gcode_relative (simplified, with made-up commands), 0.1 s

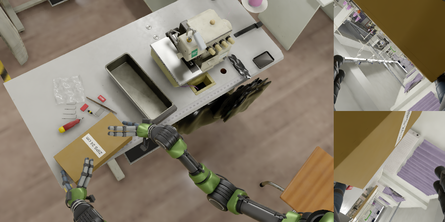R 864 -51 103, 80 54 -28, -15 62 77, 126, tips 0 -75 146, 12 74 147, -12 74 147. L 851 184 94, 79 -61 -10, 41 64 -65, 126, tips 0 75 145, 12 -74 147, -12 -74 147. Camera 432 288 1542, 22 -34 -91, -70 -71 9

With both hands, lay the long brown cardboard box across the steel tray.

T1 G91 G1 X-0.1 Y2.2 Z-0.2
T2 G91 G1 X-0.2 Y-2.5 Z0.2
